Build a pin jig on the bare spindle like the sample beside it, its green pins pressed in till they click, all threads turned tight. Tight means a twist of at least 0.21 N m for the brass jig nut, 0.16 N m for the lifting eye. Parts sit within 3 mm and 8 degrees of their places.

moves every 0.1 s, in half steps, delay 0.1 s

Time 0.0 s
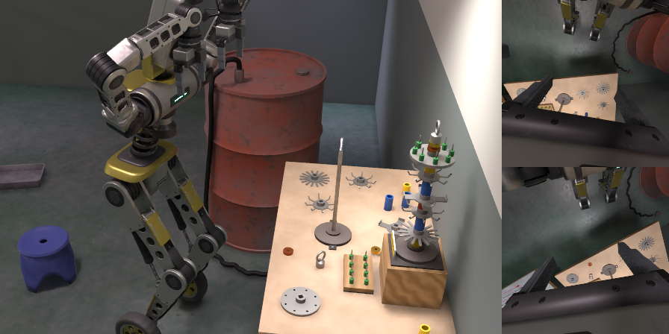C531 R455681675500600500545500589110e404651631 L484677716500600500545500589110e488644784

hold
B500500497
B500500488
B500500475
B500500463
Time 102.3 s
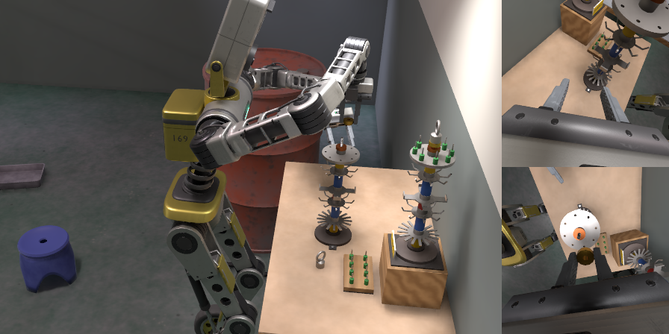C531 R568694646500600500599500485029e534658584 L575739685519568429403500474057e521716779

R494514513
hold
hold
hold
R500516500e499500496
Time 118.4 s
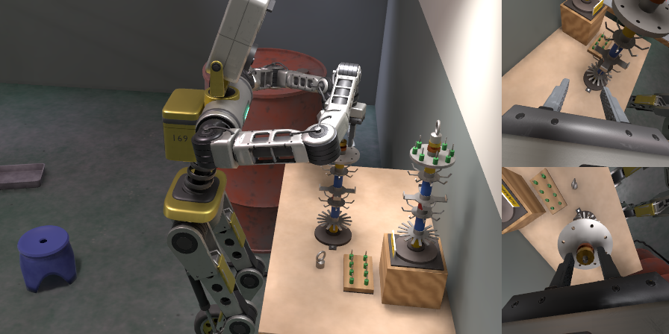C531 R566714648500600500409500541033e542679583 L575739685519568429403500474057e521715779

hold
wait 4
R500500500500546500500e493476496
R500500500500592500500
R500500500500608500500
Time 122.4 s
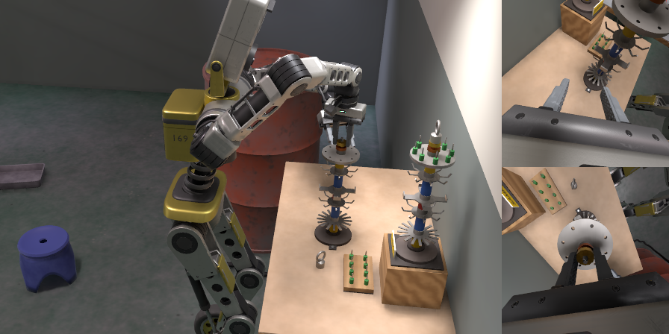C531 R566714648500600500409500541029e522639596 L575739685519568429403500474057e521715779

hold
hold
hold
R500500500500492500500
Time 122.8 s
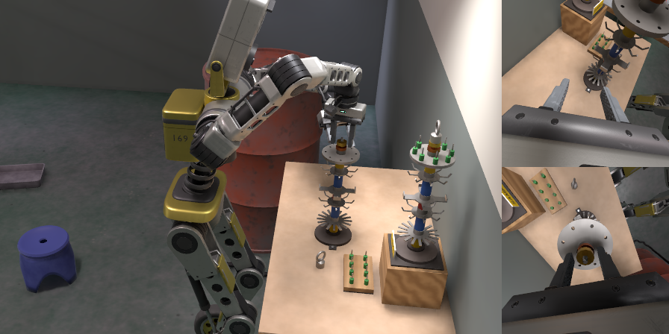C531 R566714648500600500408500540042e522639595 L575739685519568429403500474057e521715779

R500500500500454500500
R500500500500412500500
R500500500500394500500
R500500500500392500500
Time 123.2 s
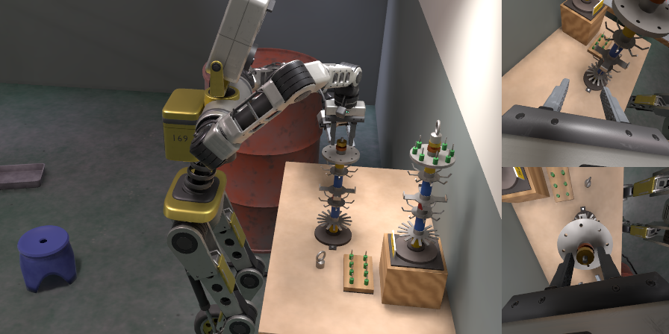C531 R566714648500600500400500496042e524641593 L575739685519568429403500474057e521715779

R500500500499392502500
R500500500499390502500
R500500500502390501500
R500502500502390501500
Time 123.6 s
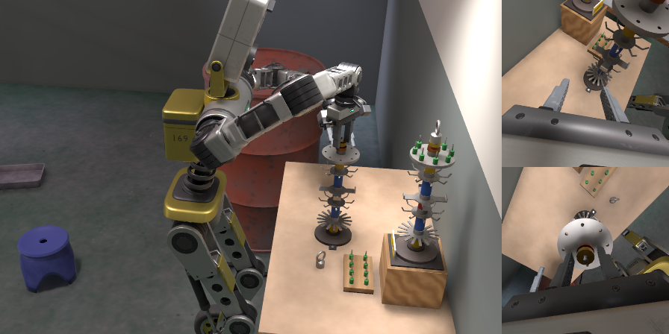C531 R566714648499600499436499423042e529648588 L575739685519568429403500474057e521715779

R500502500500392500500e513524489
R500500500500392500500
R500500500500390500500
R500500500502390501500
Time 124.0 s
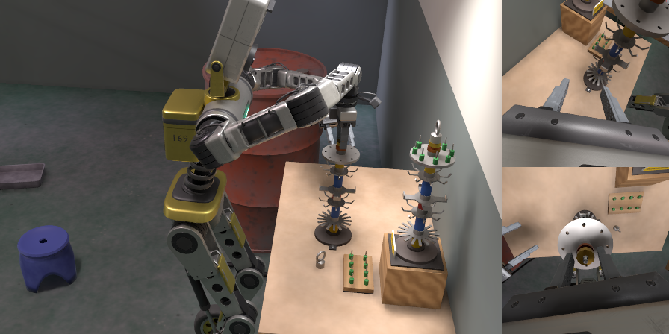C531 R566714648500600499514499401042e532654585 L575739685519568429403500474057e521715779

R500500500502390501500
R500500500500390500500e509520496
R500500500500392500500
R500500500500392500500
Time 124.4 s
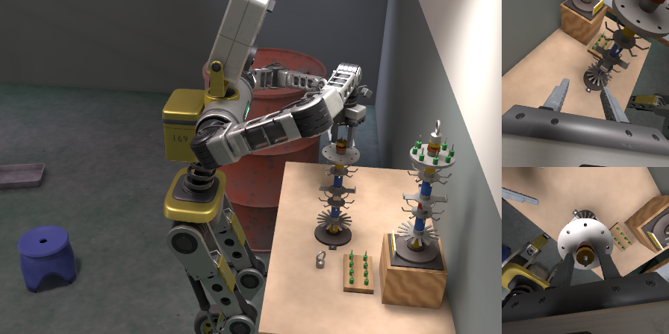C531 R566714648500600500583500444042e535660583 L575739685519568430403500474057e521716779

R500500500500390500500
R500500500499390502500
R500502500499390502500e509518498
R500502500502390501500
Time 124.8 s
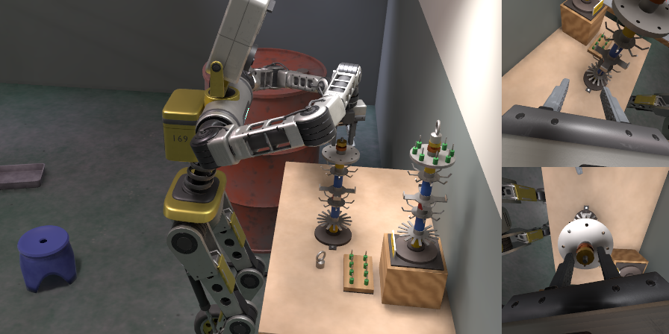C531 R566714648499600499597501524042e538665583 L575739685519568429403500474057e521716779

R500500500502390501500
R500500500500390500500
R499500502500392500500
R500500500500392500500
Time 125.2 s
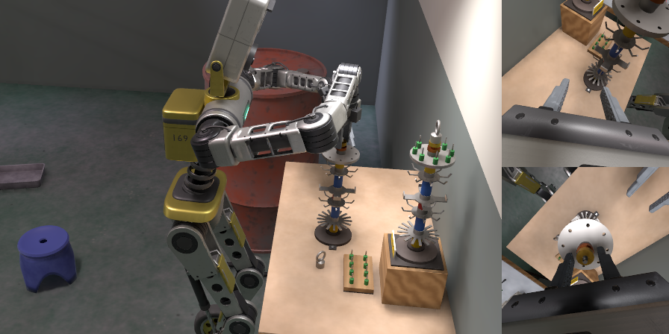C531 R566714648500600500547500588042e539670582 L575739685519568429403500474057e521715779

R500500500500390500500e504512501
R500500500500390500500
R499500502499390502500
R500500500499390502500
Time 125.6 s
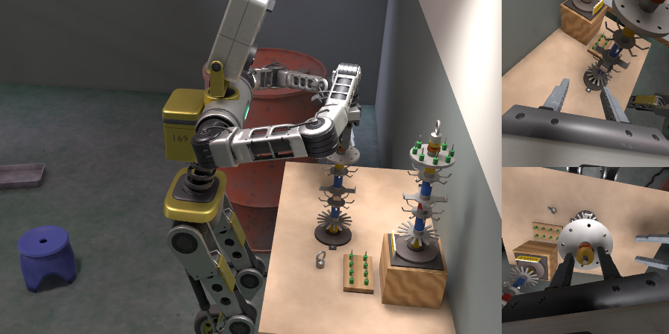C531 R566714648500600500466500594042e541673582 L575739685519568429403500474057e521715779

R500500500502390501500
R501500498502398501500
R501500498500438500500e505518504
hold
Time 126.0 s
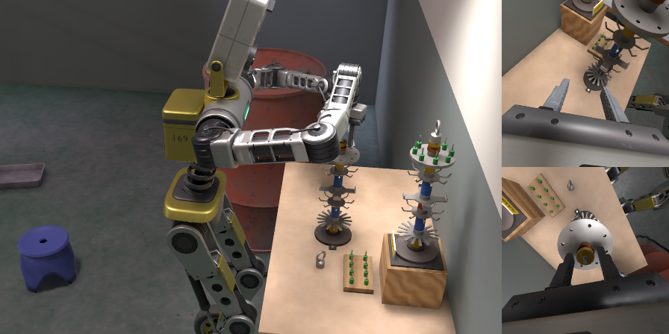C531 R566714648499600500410499544042e542677583 L575739685519568429403500474057e521715779

R500500500500498500500
R500500500500500500460
R500500500500500500460
R500500500500500500471
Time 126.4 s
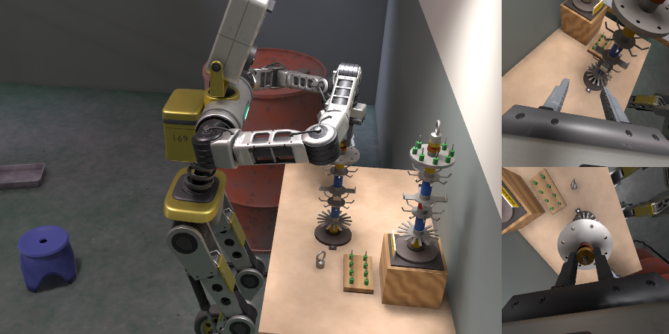C531 R566714648499600500409499541029e542679583 L575739685519568429403500474057e521715779

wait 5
R500502500498546499500e493476496
R500502500498592499500
R500502500498608499500
R500502500498610499500e494478500
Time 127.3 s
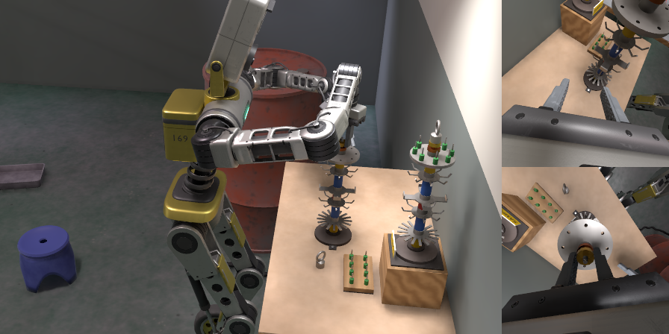C531 R566714648499600500428499569029e541675583 L575739685519568429403500474057e521715779

R500502500498610499500
R500502500498610499500
R500502500498610499500
R500502500496610499500
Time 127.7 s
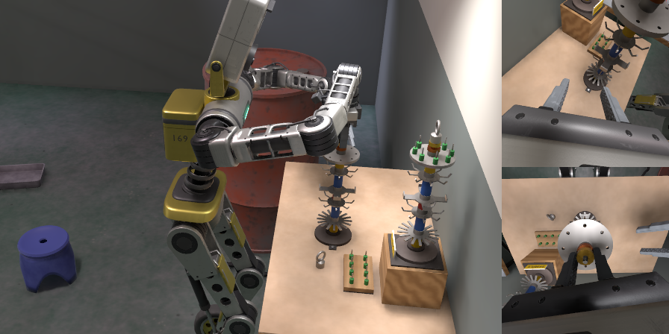C531 R566714648499600501503499600029e540671582 L575739685519568429403500474057e521715779

R500502500496610499500e493476504
R500502500498610501500
R500502500499610502500
R500502500498608501500
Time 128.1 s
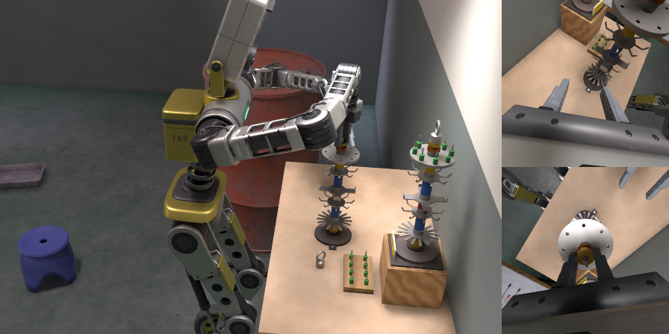C531 R566714648500600500576500565029e538667582 L575739685519568429403500474057e521715779

R500502500498608501500e490474505
R500502500500610500500
R500502500500610500500
R500502500500610500500
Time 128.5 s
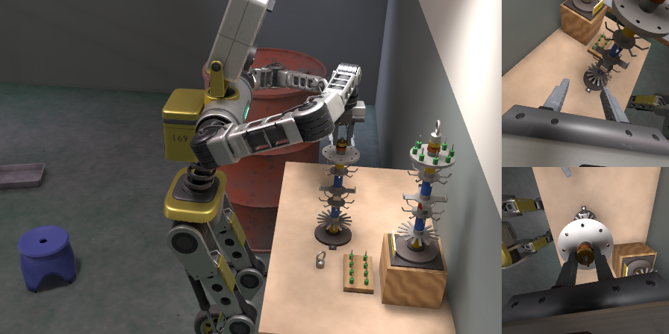C531 R566714648500600500599500487029e536662583 L575739685519568429403500474057e521715779

R500500500498610499500
R500500500498610499500
R500500500498610499500
R500500500498610499500
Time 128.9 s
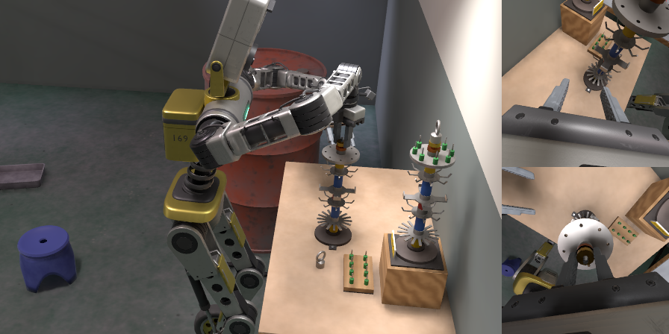C531 R566715648500600500556500417029e534658584 L575739685519568429403500474057e521715779

R500500500498610499500
R500500500498608499500
R500500500498608499500
R500500500498610499500
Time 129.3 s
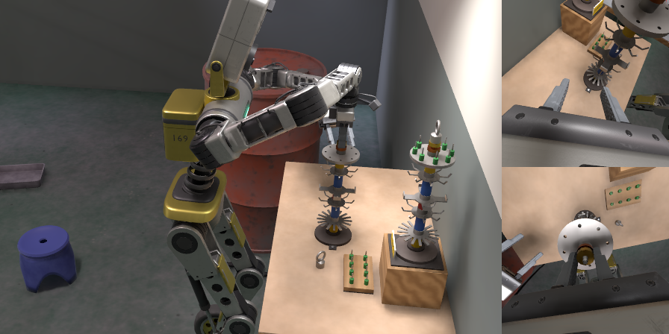C531 R566715648500600500477500403029e532653585 L575739685519568429403500474057e521715779

R500500500498610499500
R500502500498610501500
R500502500498610501500e480468525
R499502502498610501500
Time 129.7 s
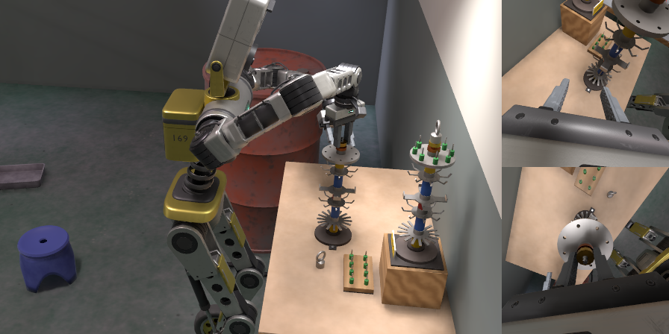C531 R566715648500600500412500452029e528647588 L575739685519568429403500474057e521715779

R500502500498610501500e474464534
R500500500500602500500
R500500500500562500500
R500500500500520500500
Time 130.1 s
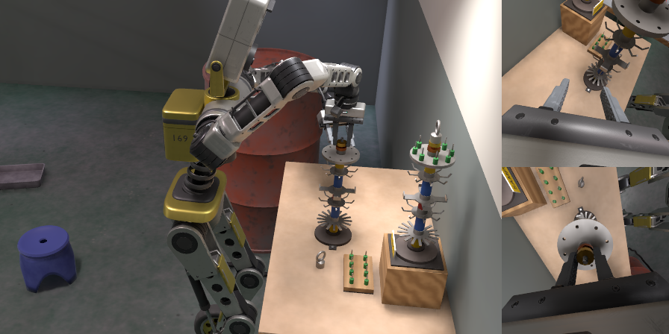C531 R566715648500600500405500532029e523639595 L575739685519568429403500474057e521715779

hold
hold
R500500500500500500513
hold
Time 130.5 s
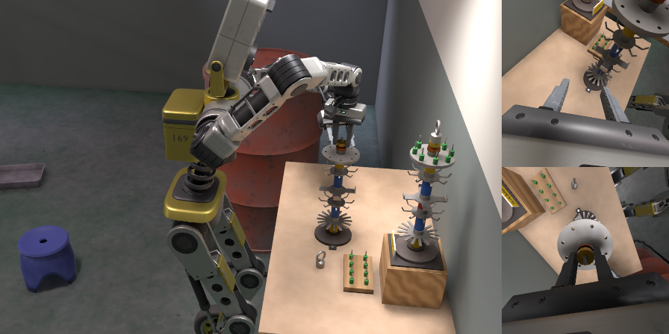C531 R566715648500600500409500540029e522639595 L575739685519568429403500474057e521715779

hold
hold
R500500500500474500500
R500500500500430500500
R500500500500402500500
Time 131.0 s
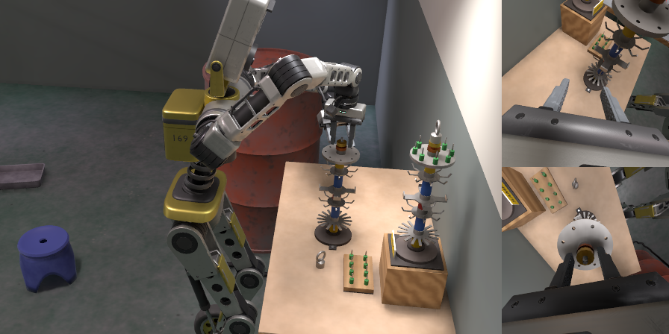C531 R566715648500600500406500533042e523639595 L575739685519568429403500474057e521715779

R500500500499392502500
R500502500499390502500
R502502501502390501500
R500500500502390501500
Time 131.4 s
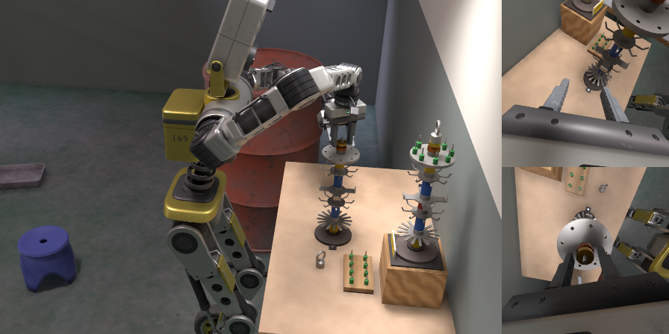C531 R566715648499600499410499456042e528646590 L575739685519568429403500474057e521715779

R500500500500392500500
R500500500500392500500e513522489
R500500500500390500500
R500500500502390501500
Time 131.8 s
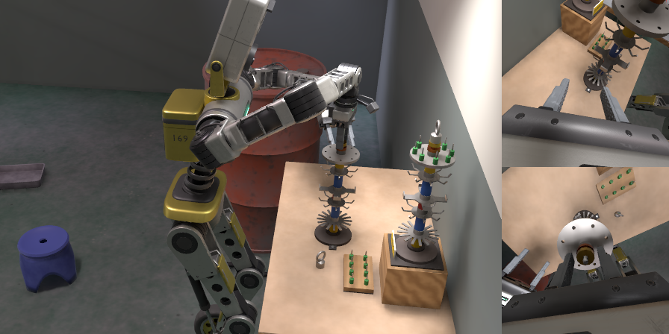C531 R566715648499600499472499404042e531652586 L575739685519568429403500474057e521715779

R500500500502390501500
R500500500500392500500
R500500500500392500500
R500500500500390500500e509520496
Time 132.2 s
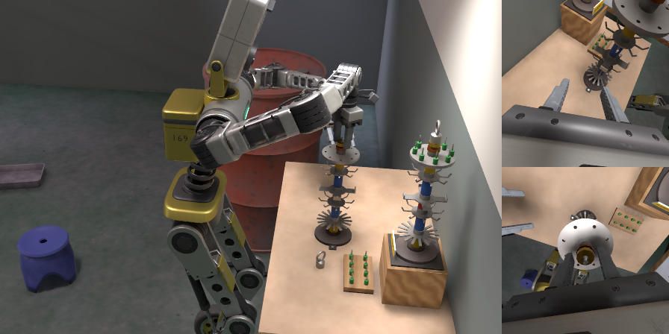C531 R566715648500600499553500415042e535658584 L575739685519568430403500474057e521715779

R500502500500390500500
R500502500501390502500
R500500500501390502500
R500500500500390500500
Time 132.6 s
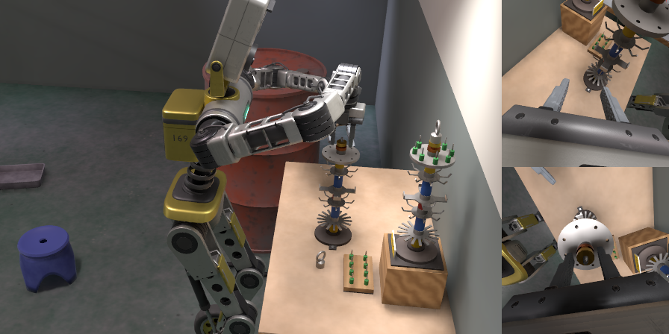C531 R566715648499600500599501483042e537663583 L575739685519568429403500474057e521715779

R499500502500390500500e506514500
R500500500500392500500
R500500500502392501500
R500500500502390501500
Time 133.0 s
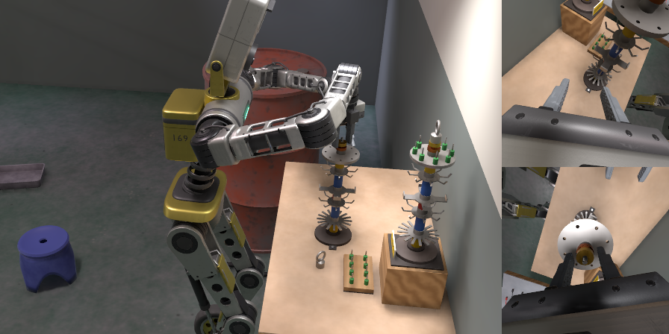C531 R566715648500600499579501562042e539667582 L575739685519568429403500474057e521715779

R500500500500390500500
R500500500500390500500
R499500502500390500500e505514504
R500500500500390500500
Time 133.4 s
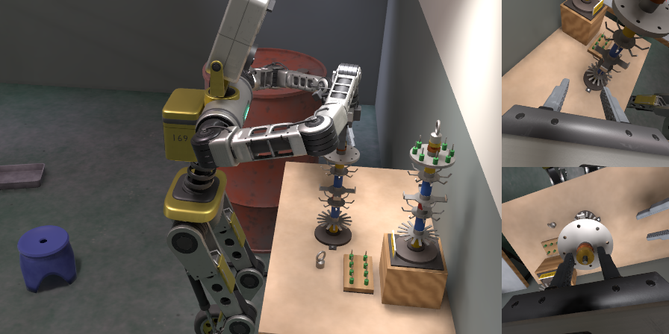C531 R566715648500600500507500600042e540672582 L575739685519568429403500474057e521715779

R500500500499390502500
R500500500500392500500
R500502500500392500500
R501500498500416500500e506522502
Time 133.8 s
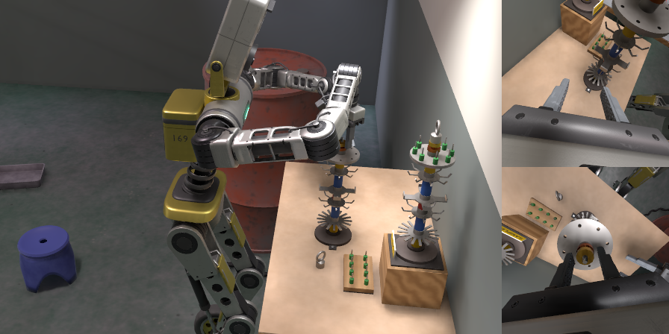C531 R566715648500600500431500572042e542676583 L575739685519568429403500474057e521715779

R500500500500460500500
R500500500500490500500
hold
R500500500500500500460
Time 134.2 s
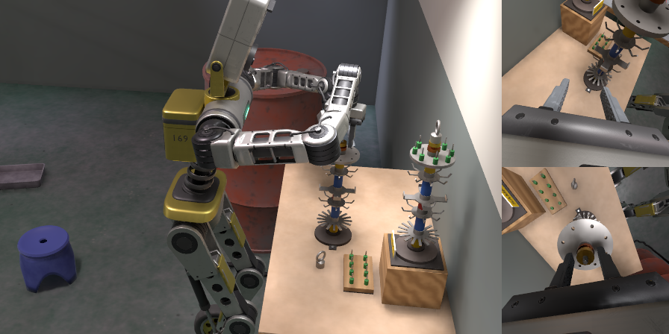C531 R566715648500600500408500540042e542679583 L575739685519568429403500474057e521715779

R500500500500500500460
R500500500500500500471
hold
R500500500500524500500e497490497
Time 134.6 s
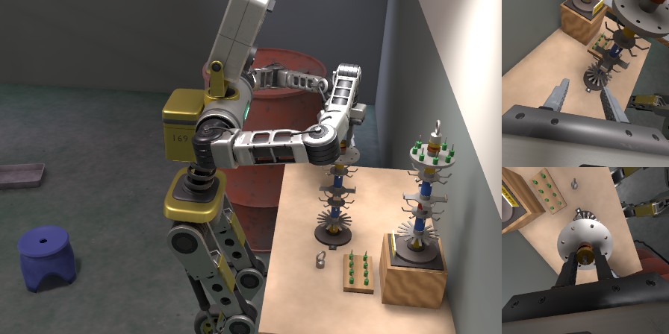C531 R566715648500600500408500540029e542679583 L575739685519568429403500474057e521715779

R500500500500568500500e491470495
R500500500500596500500
R500500500498604499500
R500500500498606499500
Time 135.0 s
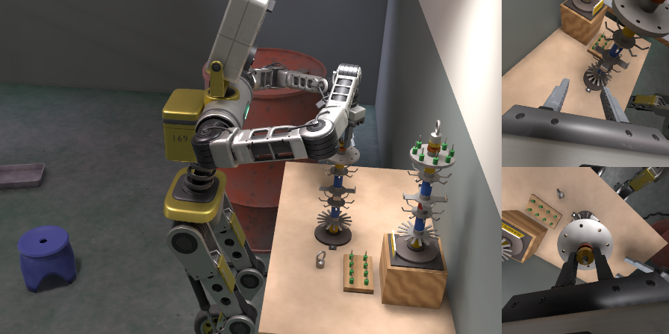C531 R566715648499600500442500581029e541675582 L575739685519568429403500474057e521715779

R500500500498606499500e494480500
R500500500498606499500
R500500500498606499500
R500500500498606499500
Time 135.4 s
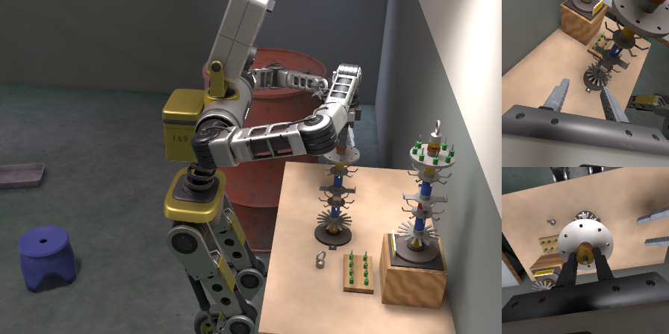C531 R566715648499600500518500598029e540671582 L575739685519568429403500474057e521716779

R500500500498606499500e493478502
R500500500498608499500
R500500500498608499500
R500500500500608500500
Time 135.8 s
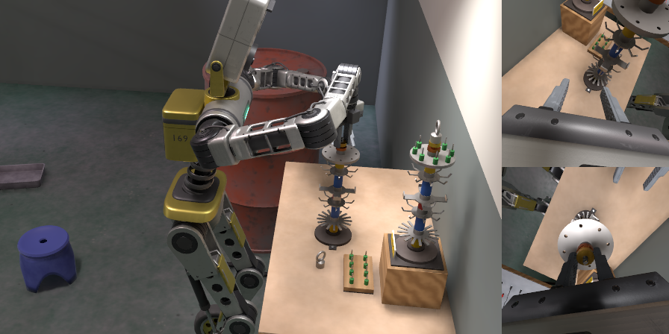C531 R566715648500600499584500555029e538667582 L575739685519568429403500474057e521715779

R499500502500606500500e491476504
R500500500500608500500
R500500500500610500500
R500500500500610500500
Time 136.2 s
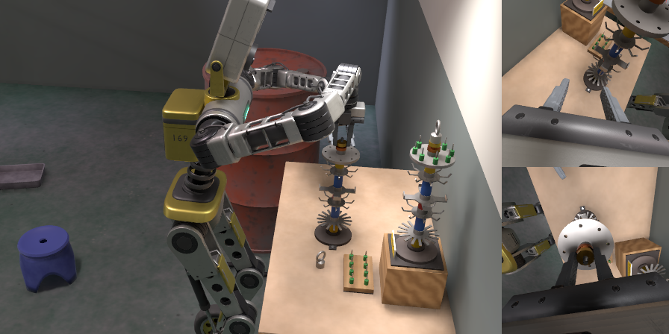C531 R566715648500600500598500479030e537662583 L575739685519568429403500474057e521715779

R500500500498610499500
R500500500500610500500
R500500500500608500500
R500500500500610500500
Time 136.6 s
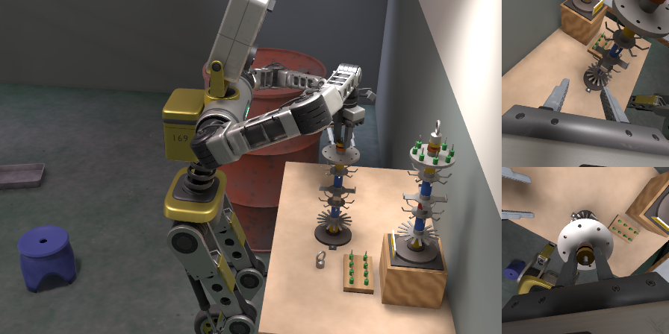C531 R566715648499600500552500415030e535658584 L575739685519568429403500474057e521715779

R500500500498610499500
R500500500498608499500
R500500500498608499500
R500500500500610500500
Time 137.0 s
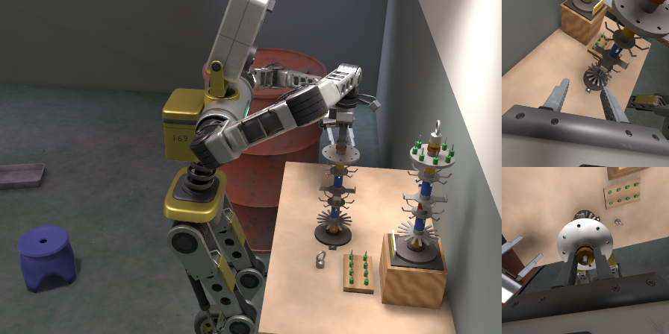C531 R566715648499600500474499403030e532653585 L575739685519568429403500474057e521715779

R500500500498608499500e481468515
R500500500498584499500
R500500500498542499500
hold
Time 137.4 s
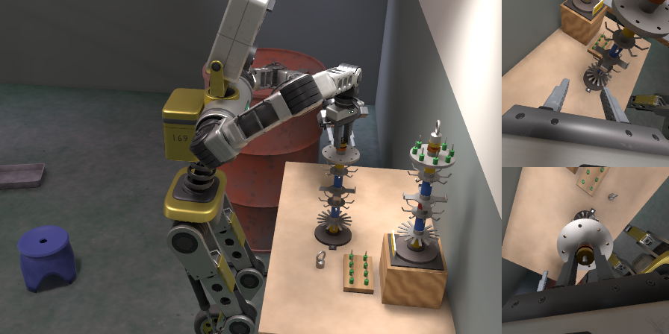C531 R566715648500600500420499440029e529648588 L575739685519568429403500474057e521715779

R500500500500504500500
hold
R500500500500504500514
hold
hold
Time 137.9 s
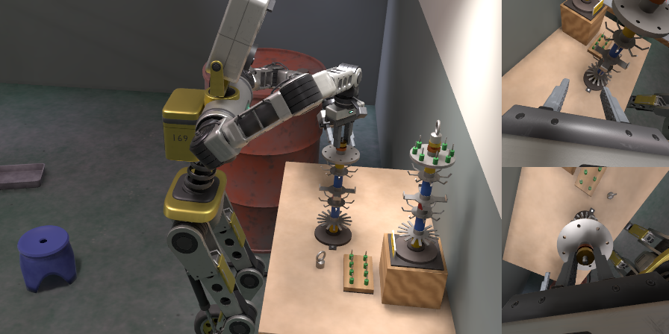C531 R566715648500600499419499442042e529647588 L575739685519568429403500474057e521715779

R500500500500500500500
R500488500
R500470500
R500460500
